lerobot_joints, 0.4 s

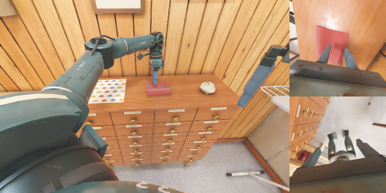R joints 129 22 -86 103 -50 98 -95, 318 -33 252, 0 0 -100, 0 -100 0, 110. L joints 98 43 -103 48 -70 97 -39, 555 386 37, -16 -17 -97, 68 69 -23, 42. Torso joints 406. Camera 94 57 379, 58 51 -63, 66 -75 0
{"right_j1.pos": 129.3, "right_j2.pos": 21.7, "right_j3.pos": -86.4, "right_j4.pos": 102.6, "right_j5.pos": -50.0, "right_j6.pos": 98.4, "right_j7.pos": -94.9, "right_grip.pos": 100, "left_j1.pos": 98.2, "left_j2.pos": 42.9, "left_j3.pos": -103.0, "left_j4.pos": 48.4, "left_j5.pos": -70.3, "left_j6.pos": 97.1, "left_j7.pos": -39.4, "left_grip.pos": 38, "t1.pos": 405.8}

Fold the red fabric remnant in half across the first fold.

{"right_j1.pos": 129.2, "right_j2.pos": 21.8, "right_j3.pos": -86.4, "right_j4.pos": 102.6, "right_j5.pos": -50.0, "right_j6.pos": 98.4, "right_j7.pos": -94.9, "right_grip.pos": 100, "left_j1.pos": 104.5, "left_j2.pos": 45.4, "left_j3.pos": -103.6, "left_j4.pos": 60.0, "left_j5.pos": -76.0, "left_j6.pos": 94.4, "left_j7.pos": -30.4, "left_grip.pos": 49, "t1.pos": 405.7}
